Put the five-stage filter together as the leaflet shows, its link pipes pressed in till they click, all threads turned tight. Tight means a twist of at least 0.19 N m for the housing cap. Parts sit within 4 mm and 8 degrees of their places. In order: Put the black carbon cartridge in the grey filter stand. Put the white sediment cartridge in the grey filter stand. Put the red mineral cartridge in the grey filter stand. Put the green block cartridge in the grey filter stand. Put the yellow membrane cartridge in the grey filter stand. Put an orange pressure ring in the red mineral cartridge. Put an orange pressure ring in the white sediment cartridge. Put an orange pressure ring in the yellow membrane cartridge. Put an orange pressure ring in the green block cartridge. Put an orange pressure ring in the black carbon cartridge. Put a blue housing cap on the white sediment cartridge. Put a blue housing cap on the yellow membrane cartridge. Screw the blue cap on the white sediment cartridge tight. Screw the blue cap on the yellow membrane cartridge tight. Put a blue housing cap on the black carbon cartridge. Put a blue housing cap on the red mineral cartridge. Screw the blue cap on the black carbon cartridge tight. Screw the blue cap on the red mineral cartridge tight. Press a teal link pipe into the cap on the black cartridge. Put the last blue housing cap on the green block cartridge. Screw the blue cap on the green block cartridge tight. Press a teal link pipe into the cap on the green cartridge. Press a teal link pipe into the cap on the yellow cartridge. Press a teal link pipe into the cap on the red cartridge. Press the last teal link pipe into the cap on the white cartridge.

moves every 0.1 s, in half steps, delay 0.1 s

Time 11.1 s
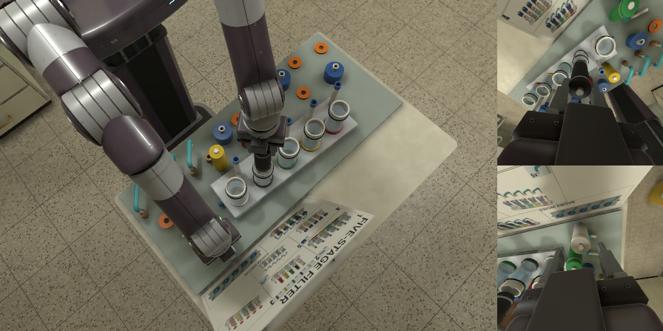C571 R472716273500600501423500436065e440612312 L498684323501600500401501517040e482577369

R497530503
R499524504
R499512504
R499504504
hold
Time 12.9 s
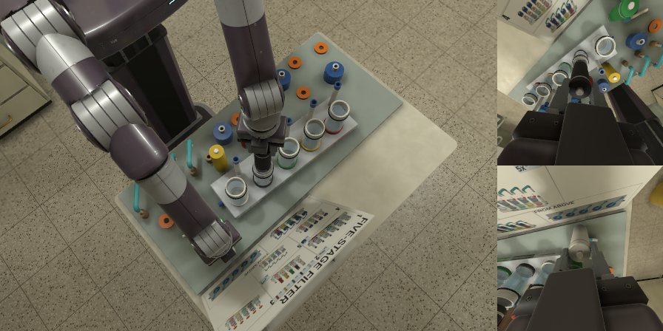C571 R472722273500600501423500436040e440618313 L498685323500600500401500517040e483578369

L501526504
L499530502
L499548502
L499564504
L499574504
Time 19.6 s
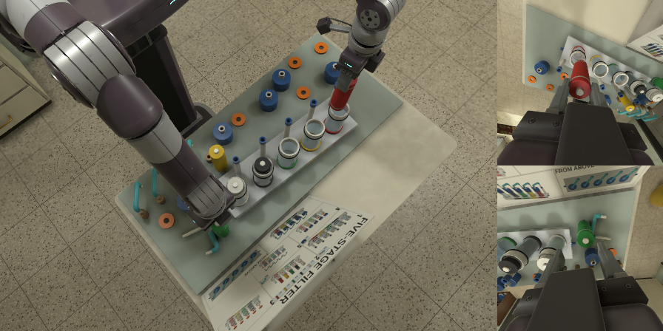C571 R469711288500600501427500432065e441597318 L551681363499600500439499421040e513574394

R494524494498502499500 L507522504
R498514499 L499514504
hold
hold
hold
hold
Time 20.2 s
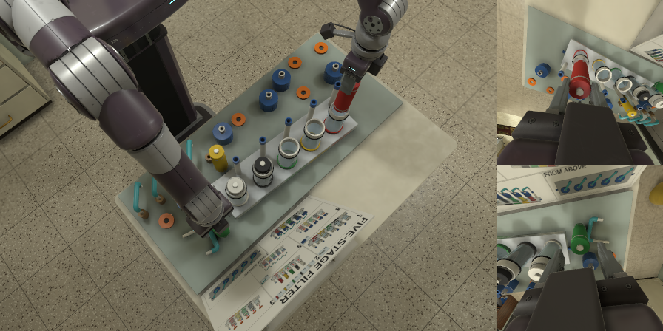C571 R468715287500600500427500432065e441600317 L552684363500600500439500421040e515576394

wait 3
R497500501
R496500501
hold
R498498499
hold
hold
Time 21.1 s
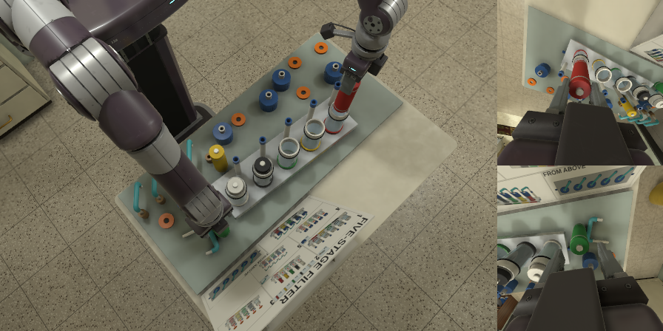C571 R468715287500600500427500432065e441600317 L552684363500600500439500421040e515576394

R499516504 L499508502
R499532504 L497520503
R499534502 L497528503
R500528500 L497532501
R497516501 L497546501
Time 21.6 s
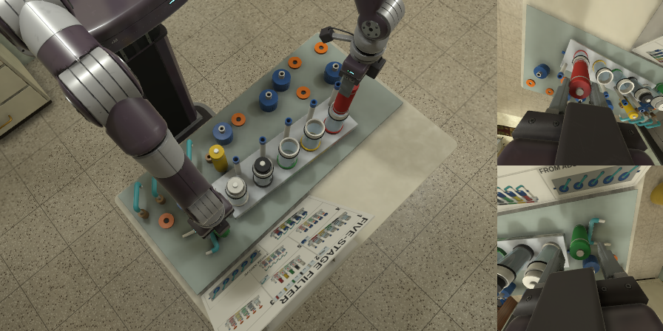C571 R468721287500600500427500432065e442607317 L552689364500600500439500421040e516581393

R497504501501500498460 L497564501
R497498503500500500460 L497576503
R499498502500500500460 L497576501
R499498502500500500461 L497562501
R497494501 L497546501
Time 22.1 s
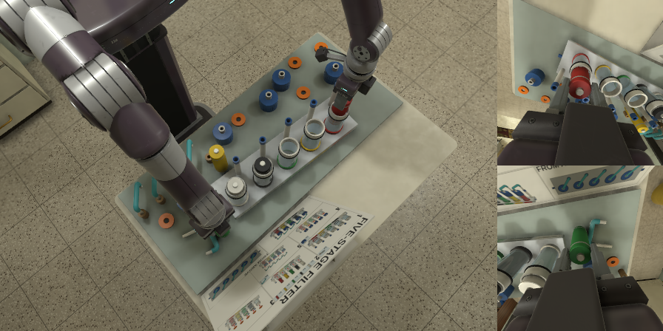C571 R468723287500600500427500432040e442608317 L552708364499600500439500421040e520596390

R497480501 L497532501
R497460501 L497520501
R501432504 L497508503
R502406507500498500500 L497500503501500498515
R508390513500496500500
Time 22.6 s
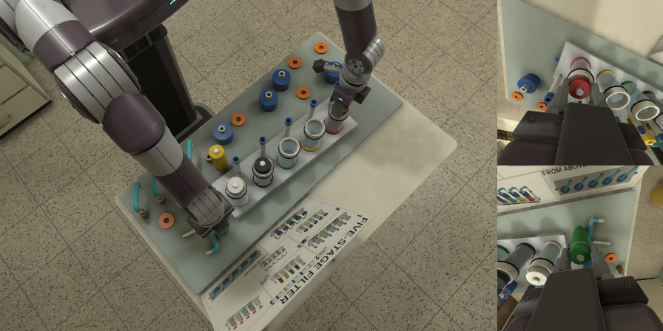C571 R469712287500600500427500432040e441595318 L553715363500600500439500421040e521600389

R516390522502494501500 L497496501
R526396531502490501500 L499482502
R532410537501488503500 L497468501
R540428546502486501500 L493466502
R546446554502482501500 L483472507
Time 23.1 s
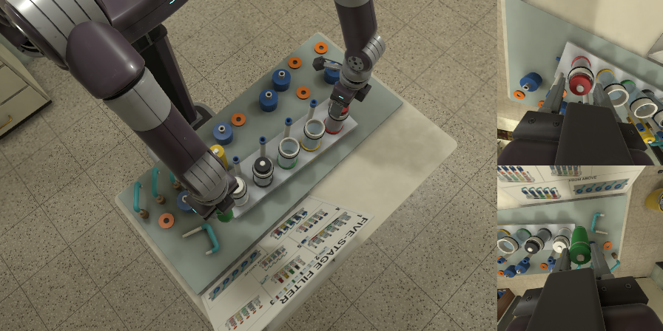C571 R476685294500600500432500426040e440576328 L552711364500600500439500421055e520596389

R557464564500478500500 L462478515
R567478573500476500500 L438484523500500500510
R574486580500474500500 L415492530499502502500
R578488585501472498500e523510526 L398498537499504502500e474462488
R579490588503472499500 L389502539500506500500
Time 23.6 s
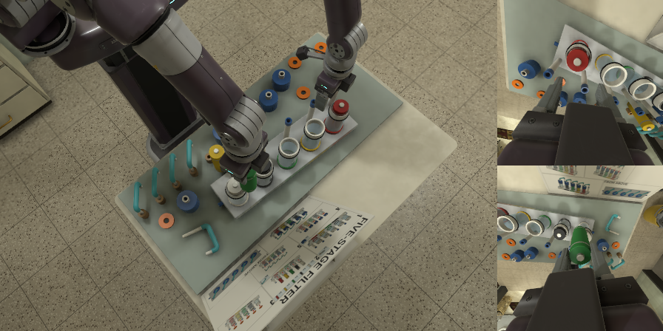C571 R493678313499600500450499413040e449575341 L537707369500600500438500421065e514585389

R580494586501474498500 L389502539500508500500
R575504582501476498500 L396504537501510503500
R565508573501480498500 L406502533501510503500
R548516555501486498500 L429502526500510500500
R530522532501490498500 L455500517500508500500
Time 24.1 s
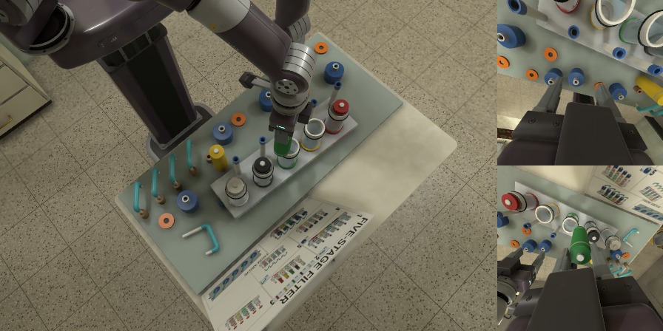C571 R513679334499600500470500405040e459583352 L510708379500600500432500427065e505581384

R514526515 L475500507
R503526505
R497514501
hold
R496498501
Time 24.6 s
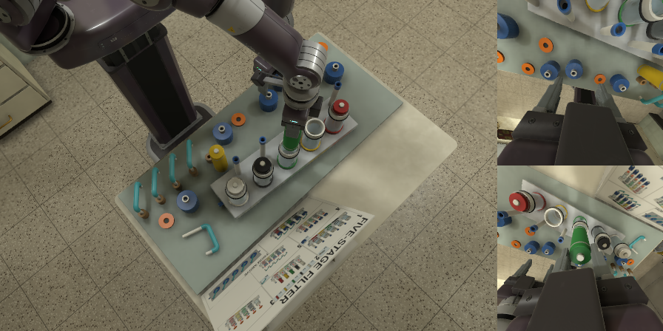C571 R517685337500600500473500404040e461588353 L506708380500600500430500428065e504581384

hold
L497498501
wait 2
R497498501
hold
L496498499
L494498498
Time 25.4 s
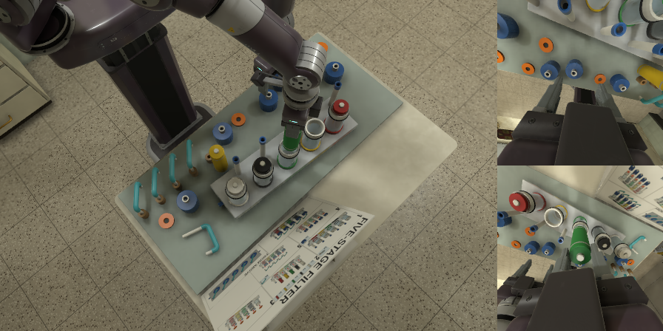C571 R517685337500600500473500404040e461588353 L506708381500600500430500428065e504581384

hold
hold
hold
R496508499
R494518498
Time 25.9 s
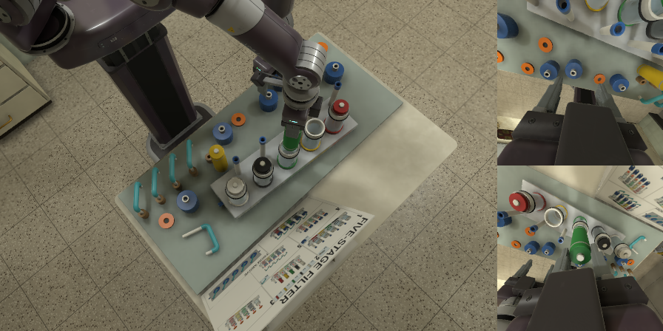C571 R517686337500600500473500404040e461588353 L506708380500600500430500428065e504581383

R494526498
R496532499
R497546501
R497562501
R497574501
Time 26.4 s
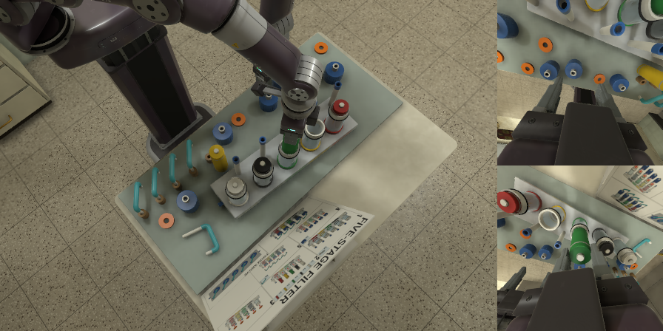C571 R516698337500600500473500404040e463598352 L506708380500600500430500428065e504581383

R497578501
R498564499
R496548501e508542496 Le499502502
R496532501e507528498
R497522501 L497498501
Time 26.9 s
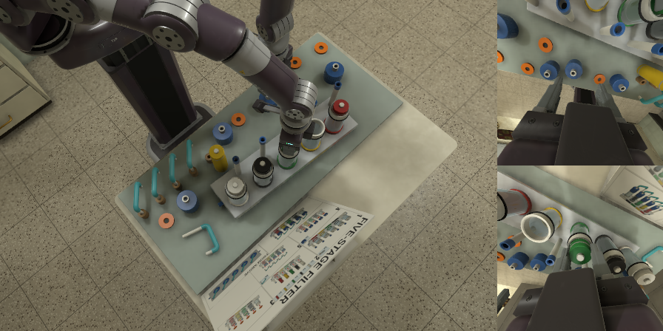C571 R516714337500600500473500404040e465611352 L506708380500600500430500428065e503581384

R497508501
R497500501500500500515
hold
hold
hold
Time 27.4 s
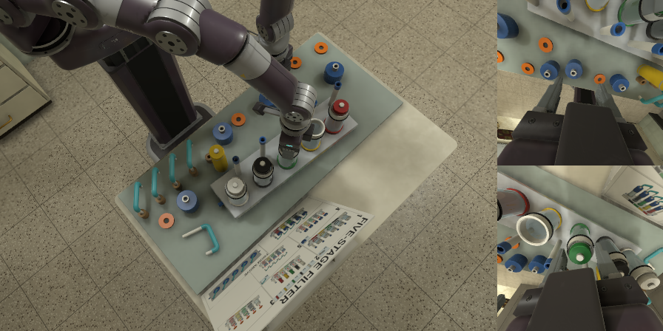C571 R516715337500600500473500404055e465613352 L506708380500600500430500428065e503581384

R496496499
R496480499
R496466501
R488464498500506500500
R474470490500512500500e497484497 Le507500492
R446476477500526500500
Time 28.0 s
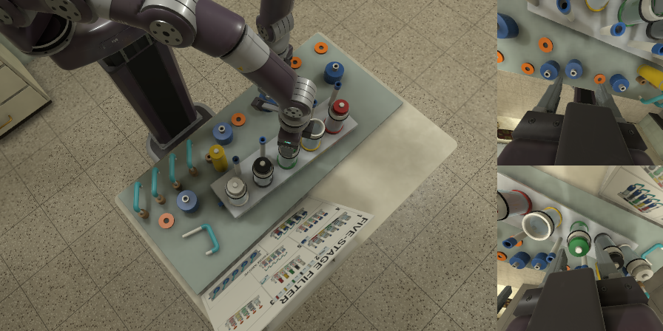C571 R514709336500600500469500405055e464605351 L506708380500600500430500428065e504581383

R422482463500542500503
R401490454500554500500
R388494448500562500500
R385498447502566501500
R383502446501570503500 L496498499500502500500
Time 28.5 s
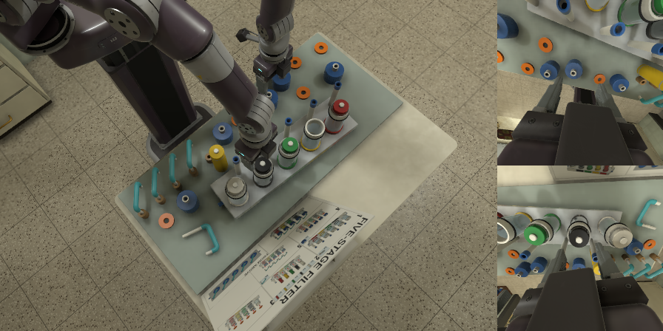C571 R488706324501600500426501433058e453591341 L506708380500600500430500428065e504581383

R385504447499568502500 L487498488500508500500
R385506447499566502500 L473498473500514500500
R385510447499560502500 L455498450500524500500
R385514447499552502500 L438498430500534500500
R386524448499544502500 L427500418500538500500
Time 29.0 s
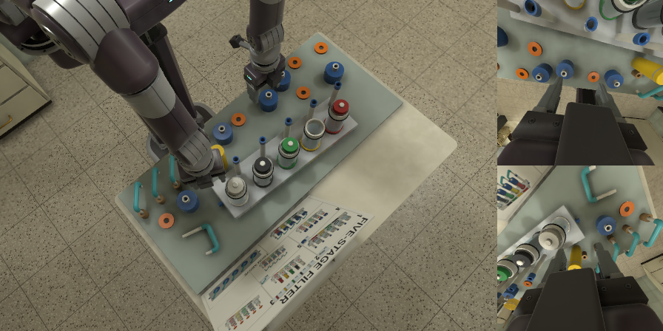C571 R458709309501600500401501484058e438586328 L497708370500600500418500442065e494581375

R388534448499540502500 L423500411498538499500
R397548453499536502500e458532420 L421500412498536499500e415514469
R408560459499534502500 L422502415500534500500e420516473
R425574466499528502500 L424504413499532502500
R442582471498522499500 L428506417499528502500
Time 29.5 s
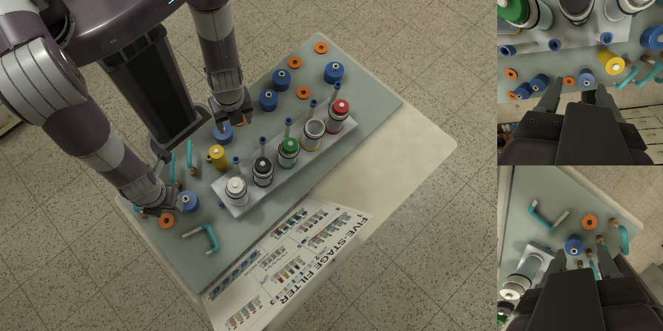C571 R432723297500600501401500517058e425597310 L476709346501600501404501472065e472585366

R461586484498514499500 L444510438497520501500
R477584493497508501500 L461514458497512501500
R490564499497504501500 L481520479
R497542501 L495522494
R501520503498500499500 L499514502
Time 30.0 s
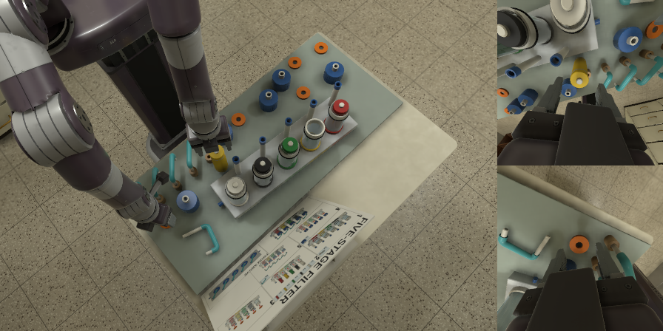C571 R427743294500600501403499525058e422616306 L466714335500600500402500482065e465592362

hold
hold
L499498502500502500500
R499498502
hold
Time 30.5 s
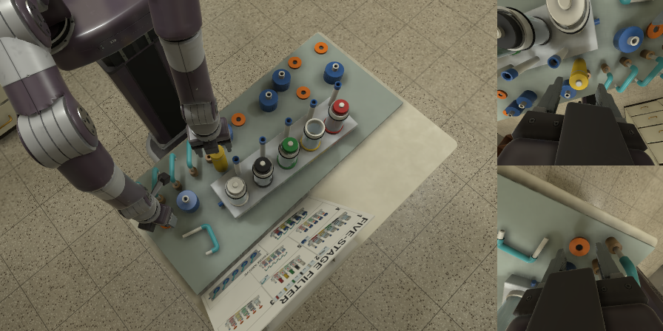C571 R426743295500600500403500525058e421617306 L466714335500600500402500483065e465593362

hold
L501498504
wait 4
R501498503 L501498503
L503498505
hold
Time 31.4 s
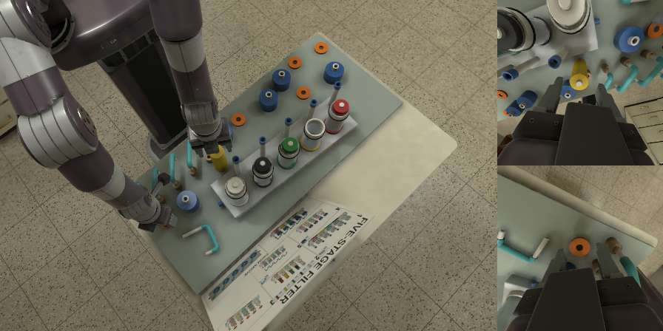C571 R427744295500600500403500525058e422617306 L467714335500600500402500483065e465593362

hold
R501498503
hold
L501508504
L501524504
L500534506
L499532504
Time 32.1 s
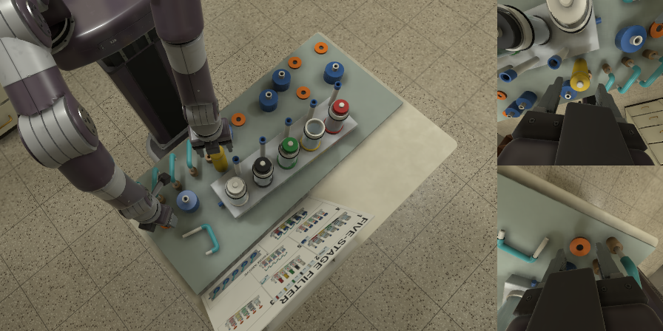C571 R427744295500600500403500525058e422617306 L467718335500600500402500483065e465597361

L499522504
hold
L501500504498500499460
L501498503498500499460
L499498502500500500460
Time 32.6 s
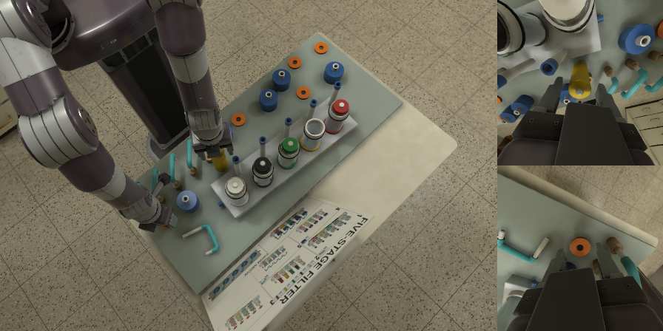C571 R427744295500600500403500525058e422617306 L467722336500600500402500483044e465600360

L499498502500500500490
L501488503500500500490
L501468503500500500490
L503440503500498500500
L507408504
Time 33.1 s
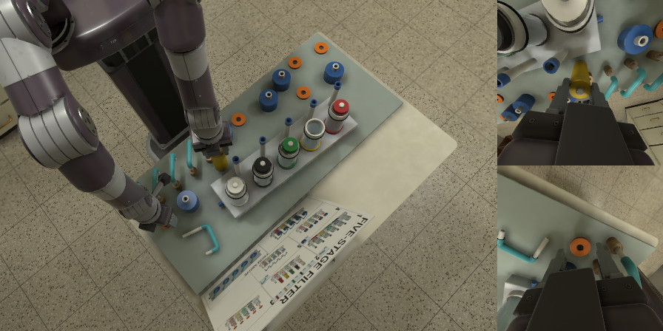C571 R427744294500600500403500525058e422617306 L467718335500600500402500482040e465593362

L515388507500496500500
L524380510500492500500
L540390513502488501500
L554406515502484501500
L566428517502480501500
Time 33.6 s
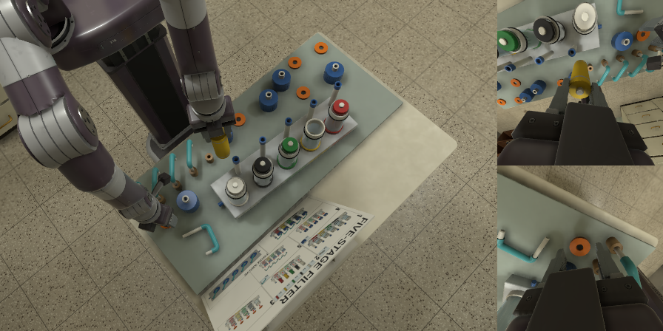C571 R427744295500600500403500525058e422617306 L474689337500600499403500475040e470569373

L578452520502478501500
L591470522501474498500
L609484526501468498500
L621492529501464498500
L626494531501464498500
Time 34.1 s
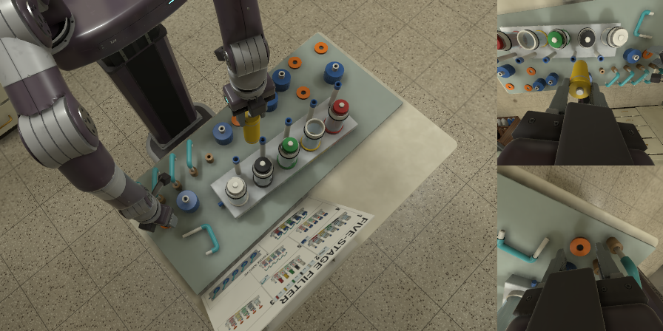C571 R427744294500600500403500525058e422617306 L498679342499600500412499452040e486565380

L624498533501466498500
L623500530501468498500
L609504528501474498500
L581508521499480497500
L552514514499486497500
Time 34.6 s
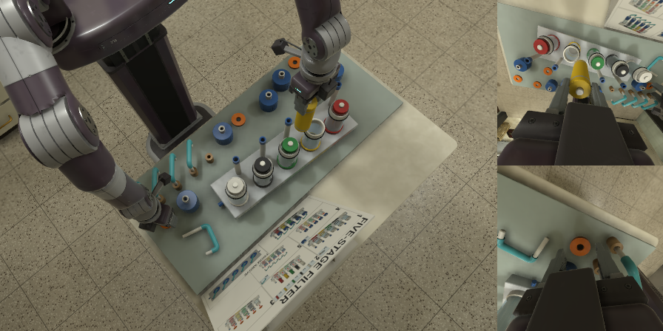C571 R427743295500600500403500525058e422617306 L529680349499600500429500430040e502571386

L523522507
L505520504
L499508502
hold
hold
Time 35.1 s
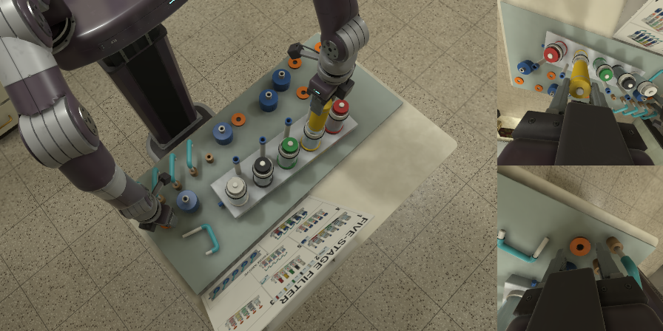C571 R427744295500600500403500525058e422617306 L534684350500600500432500427040e504574385

hold
hold
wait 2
L501508504
L501520504
L501526503
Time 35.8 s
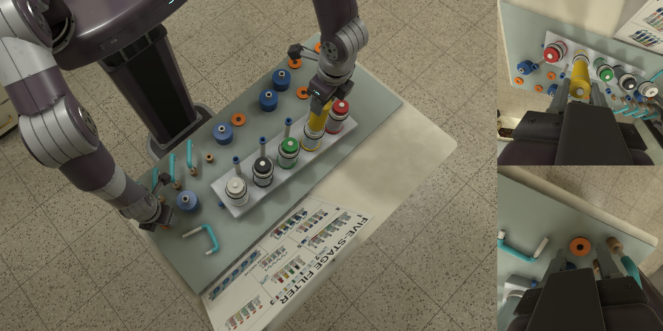C571 R427743295500600500403500525058e422617306 L534686350500600500432500427040e505576385

L501532503
L499548504
L499564504
L499574504
L499576502
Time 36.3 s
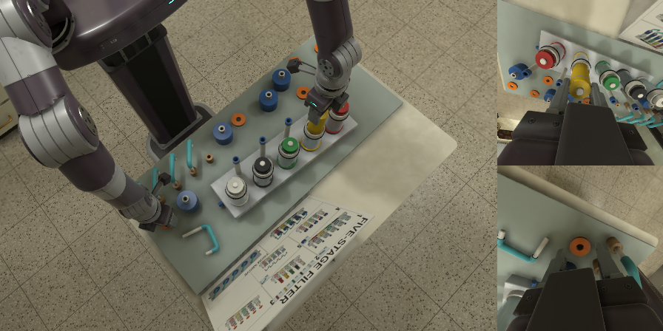C571 R427743295500600500403500525058e422617306 L534701350500600500432500427040e508587381

L499564504
L499546504
L499532504
L499520504
L499510504
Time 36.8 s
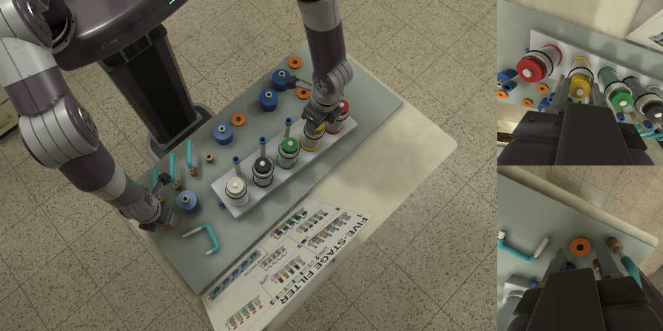C571 R427744295500600500403500525058e422617306 L534714350500600500432500427040e510598379

L499502504500500500515
hold
hold
hold
L499496502
L499480502
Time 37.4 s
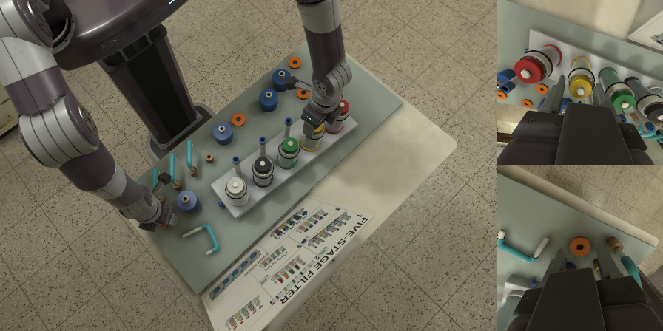C571 R427743295500600500403500525058e422617306 L534715350500600500432500427055e510598379

L499464504
L499458510
L498462520
L496474541500496500500
L492492565500494500503
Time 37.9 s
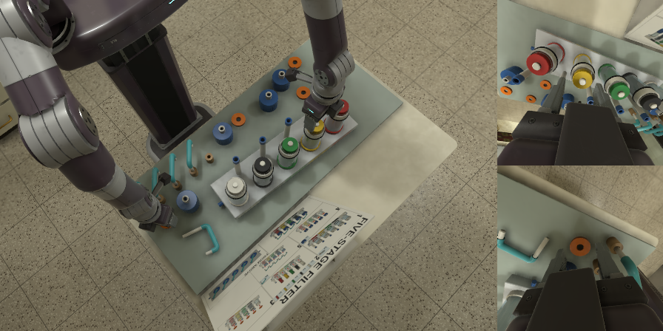C571 R427744295500600500403500525058e422617306 L534706353500600499432500427055e510589382

L490512591500492500500
L489526608501488503500
L489536614501484503500
L489544616500480500500
L487548615501474498500
